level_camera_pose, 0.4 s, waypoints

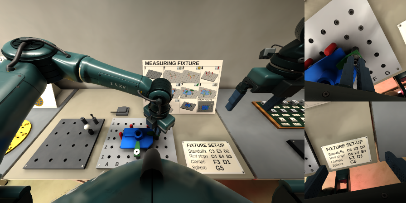R 306 234 221, 0 100 0, 100 0 0, 110. L 21 385 223, -1 100 1, 70 1 -72, 8. Base. Head 0 44. Camera 477, 0 69 72, 100 0 0
R577559305500600500600500500110 L505596306499600501570501428008 B500500500 E500500

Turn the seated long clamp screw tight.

R576559305 L505596306499600501515502401023
